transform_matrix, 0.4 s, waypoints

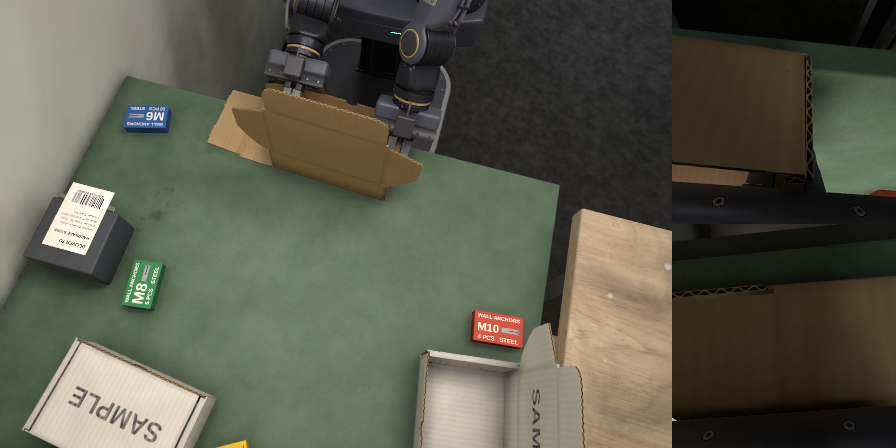R 509 -84 848, 91 0 -41, 0 100 0, 2. L 527 130 822, 59 -1 -80, 0 100 -1, 11. Base. Camera 961 142 1629, -34 -9 -93, -28 96 1
right matrix: -0.407 -0.002 0.913 0.509 0.001 1.000 0.002 -0.084 -0.913 0.002 -0.407 0.848; gripper: 0.002
left matrix: -0.805 -0.004 0.594 0.527 -0.011 1.000 -0.007 0.130 -0.594 -0.012 -0.805 0.822; gripper: 0.011
base: 0.000 0.000 0.000

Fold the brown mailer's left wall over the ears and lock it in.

right matrix: -0.413 -0.008 0.911 0.510 -0.003 1.000 0.008 -0.081 -0.911 0.001 -0.413 0.846; gripper: 0.000
left matrix: -0.800 -0.022 0.600 0.527 -0.020 1.000 0.011 0.131 -0.600 -0.003 -0.800 0.811; gripper: 0.009
